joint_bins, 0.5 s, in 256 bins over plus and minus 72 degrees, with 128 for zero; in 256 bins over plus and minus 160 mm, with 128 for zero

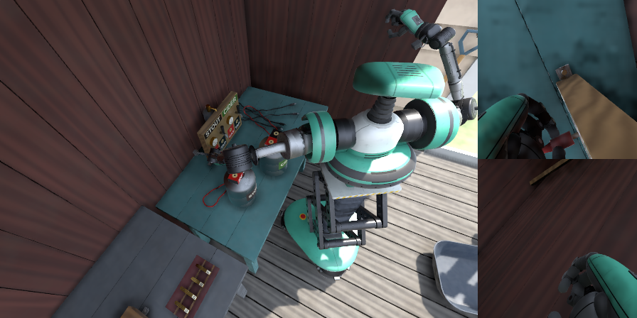R joints 46 56 0 126 65 -53 19, 498 -206 1336, 73 39 -57, 50 27 82, 14, tips 17 26 106, 17 68 107, 6 43 74, -10 40 66, -21 39 60. L joints 70 109 -112 89 148 -24 97, 316 631 833, 91 -22 -36, 32 -20 93, 3, tips 17 -34 107, 18 -59 109, 6 -45 62, -10 -43 56, -22 -42 51. Torso joints 285. Base. Camera -520 458 1898, 58 5 -81, -7 -99 -11

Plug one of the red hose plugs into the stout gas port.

128 128 128 128 128 128 128 38 128 128 128 128 128 128 128 128 128 128 128 128 128 128 128 129 125 129 123 128 125 128 0 128 128 128 129 129 125 128 128 128 128 128 128 128 128 128 128 128 128 128
